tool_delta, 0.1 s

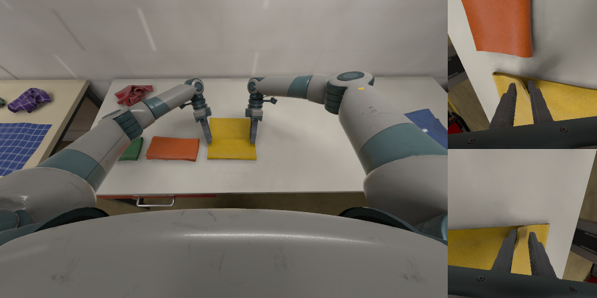R 147 694 419, -1 82 -57, -2 -57 -82, 24. L -74 695 422, 23 80 -56, 2 57 82, 24. Base. Head 0 62. Camera 1547, 0 88 47, 100 0 0

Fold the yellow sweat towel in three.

R500494486500500500500 L501505485500500500500 B500500500
